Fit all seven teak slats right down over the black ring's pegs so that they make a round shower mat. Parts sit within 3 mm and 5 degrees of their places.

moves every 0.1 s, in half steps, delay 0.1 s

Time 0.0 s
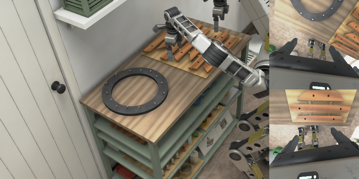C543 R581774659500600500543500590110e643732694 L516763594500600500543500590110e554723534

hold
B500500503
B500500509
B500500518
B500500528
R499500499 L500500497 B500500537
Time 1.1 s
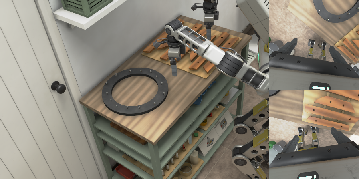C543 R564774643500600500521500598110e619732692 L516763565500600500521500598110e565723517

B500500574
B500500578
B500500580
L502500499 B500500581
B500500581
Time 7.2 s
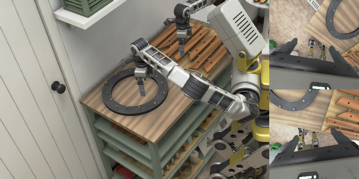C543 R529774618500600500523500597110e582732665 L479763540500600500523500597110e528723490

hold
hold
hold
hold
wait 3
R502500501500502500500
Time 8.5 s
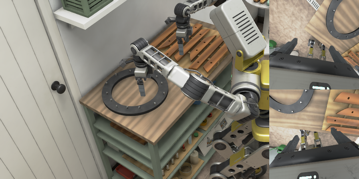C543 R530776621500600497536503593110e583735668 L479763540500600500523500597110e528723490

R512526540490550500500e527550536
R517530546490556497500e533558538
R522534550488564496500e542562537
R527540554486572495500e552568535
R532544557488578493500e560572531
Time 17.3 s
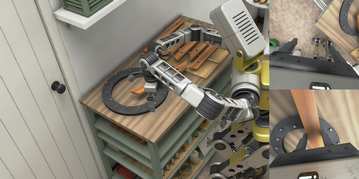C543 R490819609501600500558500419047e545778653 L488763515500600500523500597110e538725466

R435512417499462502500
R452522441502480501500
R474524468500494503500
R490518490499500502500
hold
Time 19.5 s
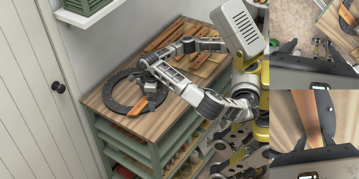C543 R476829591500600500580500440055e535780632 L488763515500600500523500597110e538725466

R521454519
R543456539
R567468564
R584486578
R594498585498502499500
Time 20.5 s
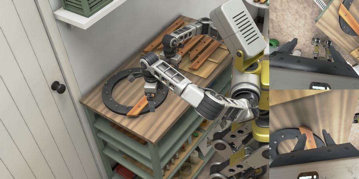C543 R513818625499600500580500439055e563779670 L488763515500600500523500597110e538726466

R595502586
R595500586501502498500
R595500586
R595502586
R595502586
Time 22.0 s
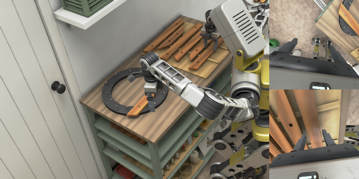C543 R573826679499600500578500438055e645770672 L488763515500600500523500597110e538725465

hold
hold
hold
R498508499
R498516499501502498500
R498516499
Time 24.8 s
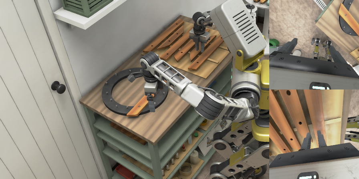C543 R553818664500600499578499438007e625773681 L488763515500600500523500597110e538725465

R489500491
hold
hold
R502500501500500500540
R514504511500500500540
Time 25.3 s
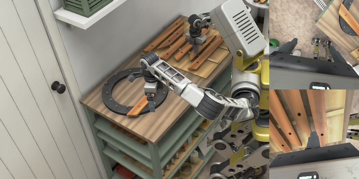C543 R549818662500600500578500437003e617774683 L488763515500600500523500597110e538725465

R531510522500500500537
R550516536
R563520546
R570524549
R569522548
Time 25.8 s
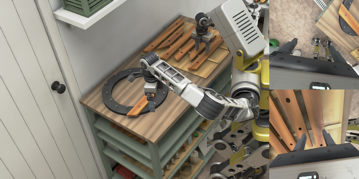C543 R561822671500600500578500437056e630771679 L488763515500600500523500597110e538725465

R556518538
R539512528
R521506516502502501500
hold
R500500500500500500500
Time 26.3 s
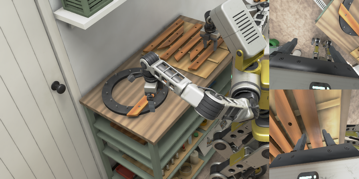C543 R572826678500600500577500437056e644767672 L488763515500600500523500597110e538725465

hold
R498502499
R498508499
R498514499
R500514500
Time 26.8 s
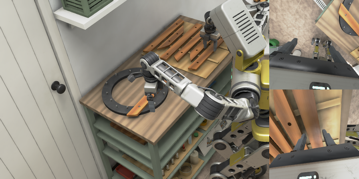C543 R572827678500600500578500437056e644767673 L488763515500600500523500597110e538725465

R500512500
hold
hold
R500500500500500500460
R500500500500500500460
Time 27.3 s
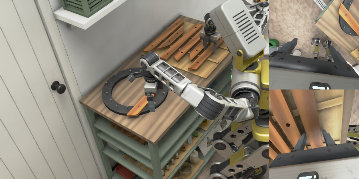C543 R572829678500600500578500437053e644767673 L488763515500600500523500597110e538725465

R500500500498500499490
R500500500498500499490
R500500500500500500490
hold
hold
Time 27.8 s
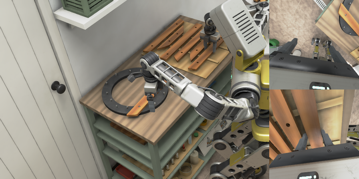C543 R572829678500600500578500437047e643767673 L488763515500600500523500597110e538725465

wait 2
R500482500e500506500
R494462495e495510504
R469452478
R443454459
R415470440500498500500
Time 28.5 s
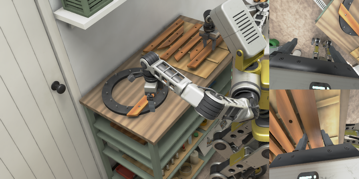C543 R569823676500600500577500437047e641769674 L488763515500600500523500597110e538725465

R397486428
R390498423
R392500421500498500500
R390498420
R390498420e357518488
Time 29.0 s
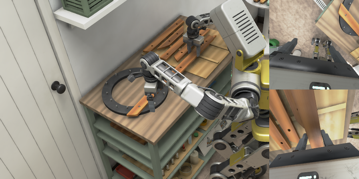C543 R543819657501600500578499438047e608776683 L488763515500600500523500597110e538725465

R390500420499498502500
R390500420
R390500420
R390498420500496503500
R392498421
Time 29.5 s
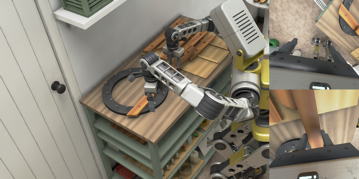C543 R513819636501600500579499438047e571780675 L488763515500600500523500597110e538725465

R389498422
R389500422
R390502423499498502500
R395504426
R405510434500498503500
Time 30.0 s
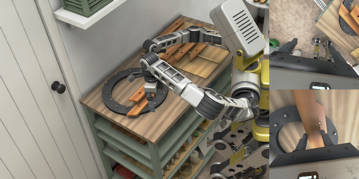C543 R483819614501600500580499439047e544778650 L488763515500600500523500597110e538725465

R430520453
R460526474
R482518494
hold
R499500502
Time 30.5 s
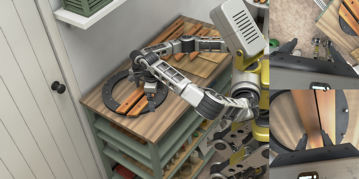C543 R468824603500600500580500440047e534777630 L488763515500600500523500597110e538725465

hold
hold
R499500502
R498502503500498500500
R498504503
R499508502
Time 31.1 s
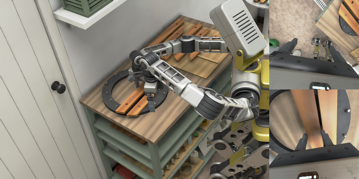C543 R467824603500600500581500441047e534777630 L488763515500600500523500597110e537725465

R500510500
R500512500
R500510500
R500510500500500500510
R500506500499500502508
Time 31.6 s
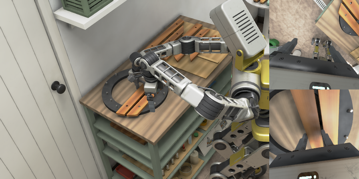C543 R467827603500600500580500441048e534778629 L488763515500600500523500597110e538725465

hold
hold
hold
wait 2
R502482501
R508464509
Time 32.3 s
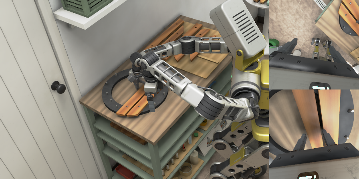C543 R467827603500600500580500441055e534779630 L488763515500600500523500597110e538725465

R531458529
R557464554
R577476577
R590490587
R596500592500502497500
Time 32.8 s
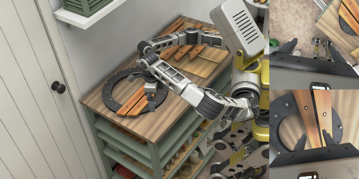C543 R481818616499600500580501441055e541777647 L488763515500600500523500597110e537725465

R597502593
R597500593
R597500593
R596502592500502497500
R596502592
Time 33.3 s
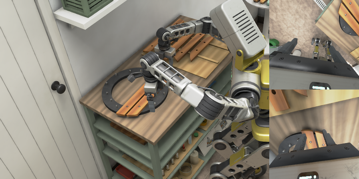C543 R506818641499600500580500440055e566779672 L488763515500600500523500597110e537725465

R596500592500502500500
R596500592
R596500592
R596502592500502497500
R594500591
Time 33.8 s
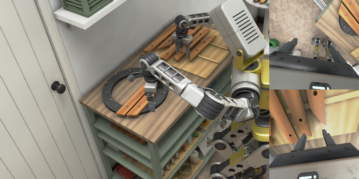C543 R532818666499600500579500439055e598778683 L488763515500600500523500597110e537725465

R594500591
R594500591
R594502591501502498500
R589512584e578488477
R577524574
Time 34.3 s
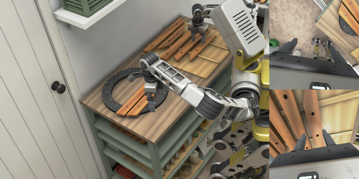C543 R558819691500600500578500437055e627771680 L488763515500600500523500597110e537725465

R550532549
R523534523
R507522508
hold
hold
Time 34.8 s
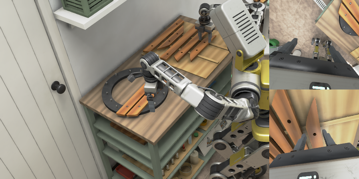C543 R568826700501600500578500437055e636770677 L488763515500600500523500597110e538725465

hold
R500508497
R498516496500502503500
R500516497
R500512500500500500500
R500506500
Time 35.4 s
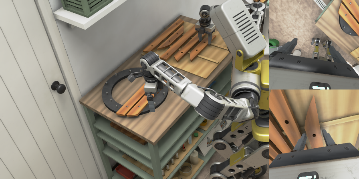C543 R567828699499600500577501437055e636770677 L488763515500600500523500597110e538725465

hold
R500500500500500500460
R500500500500500500460
R500500500500500500460
R500500500500500500490
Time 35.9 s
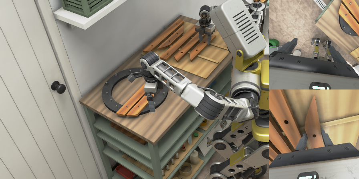C543 R567829699500600500578500437047e636770677 L488763515500600500523500597110e538725465

R500500500500500500490
R500500500500500500490
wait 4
R500480500
R500460500
R500450500
R500454500
R500470500
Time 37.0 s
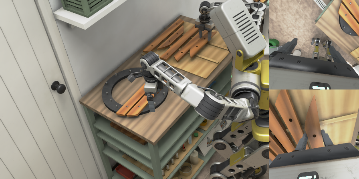C543 R568821699500600500578500437047e636770677 L488763515500600500523500597110e538725465

hold
hold
hold
B500500502
B500500510
B500500521
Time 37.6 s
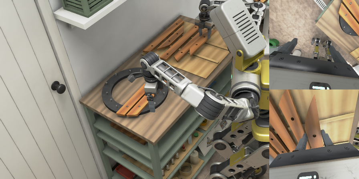C543 R567818699500600500578500438047e636770677 L488763515500600500522500597110e538725465

R498500499 B501500532
L500500497 B501500542
R497500500 B501500551
R499498499 L501500499 B501500560
R499498499 L501500499 B501500566
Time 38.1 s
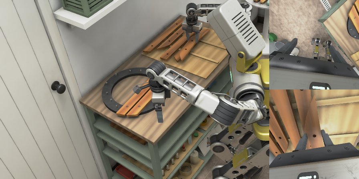C543 R544819692500600500587500450047e619770680 L495763498500600500507500600110e549725457

B501500572
B501500576
R499500498 B501500578
B501500578
B502500578
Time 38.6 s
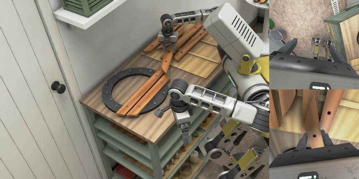C543 R507819669500600500597500476047e582770679 L514763469500600500479500598110e577725446

B502500576
R500498500 B501500571
B501500565
B501500559
B501500551
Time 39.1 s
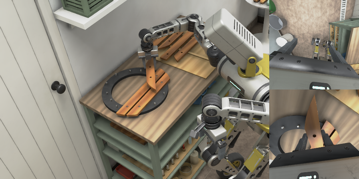C543 R478818639500600500600500503047e547770668 L539763448500600500454500589110e607725442

B501500542
R502500502 B500500532
B500500521
L498500502 B500500510
R500500504
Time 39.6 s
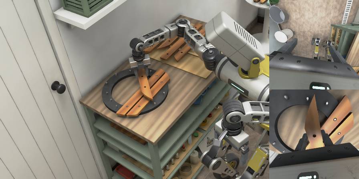C543 R468819622500600500599500516047e531770658 L553763440500600500443500582110e622725443

hold
hold
hold
R483498509500504500500
R459498521500512502500
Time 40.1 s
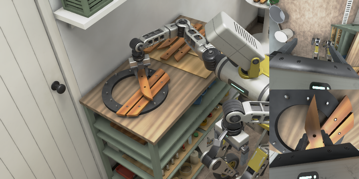C543 R468819623500600500599500515047e531770658 L552763440500600500443500582110e622725444

R430498535498532504500
R410498551498554506500
R400500562501568508500
R399502566503570508500
R403504565503566508500
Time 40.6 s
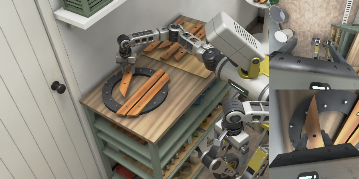C543 R446818635496600501596504472047e520772653 L552763440500600500443500582110e622725444

R412510561505558508500
R437520545504538506500
R464524525502516504500
R485516511
hold
